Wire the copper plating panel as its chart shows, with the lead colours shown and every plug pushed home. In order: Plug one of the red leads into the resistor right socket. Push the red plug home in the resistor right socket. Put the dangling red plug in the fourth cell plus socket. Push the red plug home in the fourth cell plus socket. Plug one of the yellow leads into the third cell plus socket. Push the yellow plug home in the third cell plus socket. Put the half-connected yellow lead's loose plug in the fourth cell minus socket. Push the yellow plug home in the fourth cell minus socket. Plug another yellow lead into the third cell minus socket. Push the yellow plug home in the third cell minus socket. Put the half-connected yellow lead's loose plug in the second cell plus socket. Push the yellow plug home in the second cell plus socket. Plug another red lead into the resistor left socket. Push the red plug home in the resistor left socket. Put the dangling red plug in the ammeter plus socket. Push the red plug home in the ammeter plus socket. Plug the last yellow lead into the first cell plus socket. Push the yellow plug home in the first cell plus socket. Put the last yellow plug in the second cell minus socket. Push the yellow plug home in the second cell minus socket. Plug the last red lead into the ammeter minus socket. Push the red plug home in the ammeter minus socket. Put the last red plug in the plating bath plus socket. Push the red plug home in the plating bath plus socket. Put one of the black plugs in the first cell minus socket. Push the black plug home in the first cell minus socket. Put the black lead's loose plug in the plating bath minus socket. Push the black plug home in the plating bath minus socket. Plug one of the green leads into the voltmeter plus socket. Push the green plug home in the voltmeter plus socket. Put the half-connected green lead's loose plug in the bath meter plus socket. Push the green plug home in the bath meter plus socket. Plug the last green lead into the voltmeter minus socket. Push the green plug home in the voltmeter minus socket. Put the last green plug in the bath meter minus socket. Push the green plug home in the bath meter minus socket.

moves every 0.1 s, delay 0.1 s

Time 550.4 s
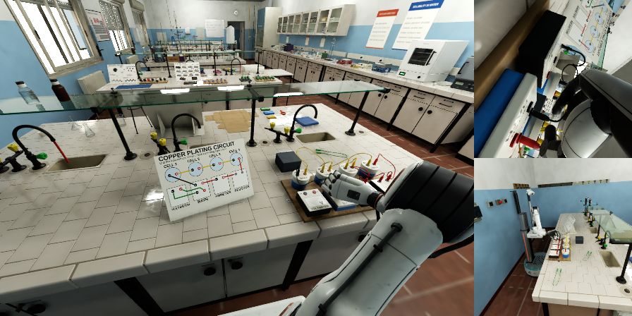C536 R614654409515532593401498516011t524543655i525590657m509561604r486558592l470556585e575559299

R498497491m500500502r500499502
R497495482
R495493472r500499501
R494487464500499500500
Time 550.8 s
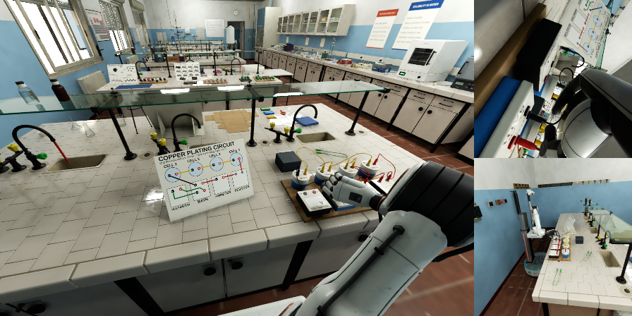C536 R613652402515532593401499516010t524544655i525590657m509561605r486557593l470556585e573556295

R492477457499498500500
R493468459499496500500
R495464472498493501500
R498467487498492502500
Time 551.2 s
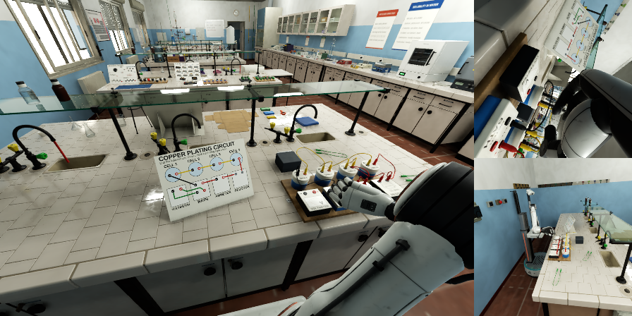C536 R610640386510533594401498511010t524544655i525589656m509561605r486557594l470556585e565549286

R501473496497492502500
R501481498497493501500
R500490499
hold
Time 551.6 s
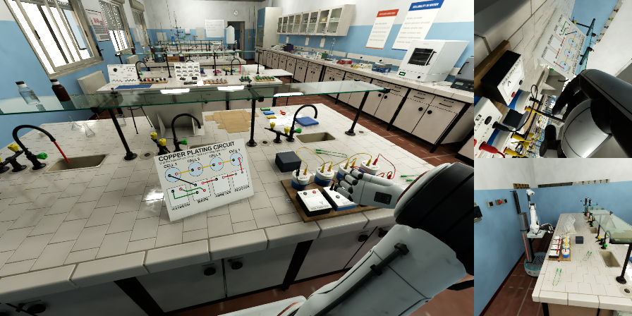C536 R610631384501537593400497503010t524544655i525589656m509561605r486557594l470556585e564549285

hold
hold
B500499500
B502493500
